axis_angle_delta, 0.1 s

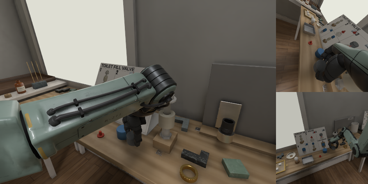R 559 71 83, -1 0 -100, 41 91 0, 44, tips 19 24 149, 31 88 150, 8 87 150, -14 52 68. Base. Camera 298 -230 416, 64 67 -38, 71 -70 -4

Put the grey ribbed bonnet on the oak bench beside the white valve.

position: -0.4 0.2 -3.7; rotation: -0.05 -0.11 -0.99 6.0; gripper: 2.9; thumb: 0.1 0.9 -0.2; index: -0.1 -0.5 -0.1; middle: 0.0 -0.4 -0.2; ring: 0.0 0.0 0.0
base: 0.0 0.0 0.0
